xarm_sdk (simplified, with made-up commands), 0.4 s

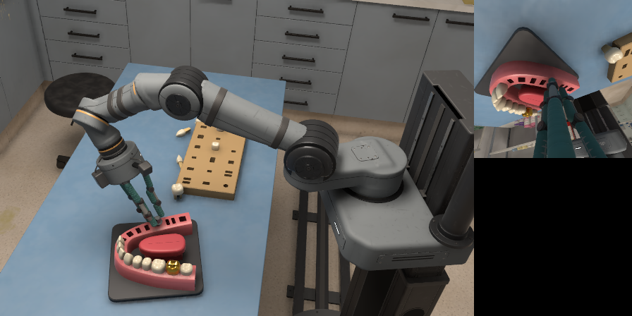R 557 -80 926, -40 22 -89, -7 -98 -21, 25. Base. Camera 505 818 1869, -13 -76 -64, -99 12 5
arm.set_servo_cartesian([557.4, -80.4, 925.7, -166.9, 23.6, 1.5])
arm.set_gripper_position(164)
base.move(0.0, 0.0, 0.0)

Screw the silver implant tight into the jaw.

arm.set_servo_cartesian([562.4, -83.0, 941.7, -167.3, 19.8, 5.0])
arm.set_gripper_position(166)
